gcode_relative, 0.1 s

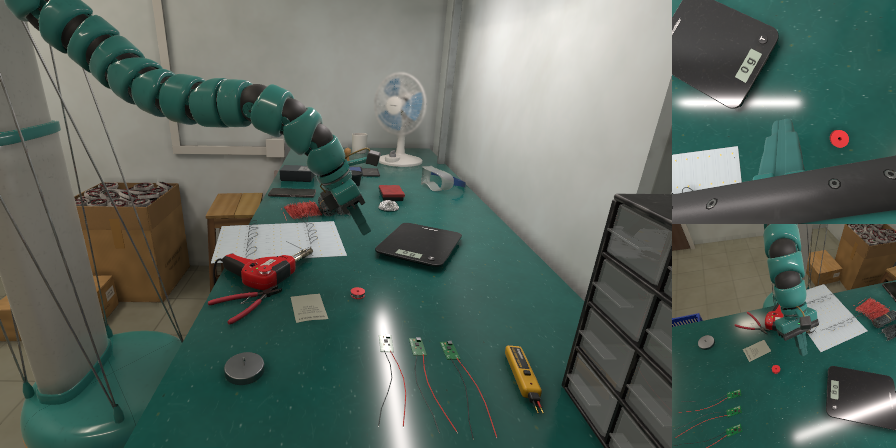R 816 -295 116, 47 10 -88, 22 -98 0, 0. Camera 761 -1099 446, -1 93 -37, 100 1 1

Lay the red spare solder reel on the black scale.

G91 G1 X-3.7 Y-9.1 Z-4.0 A0.0 B0.5 C-0.9 S40.0
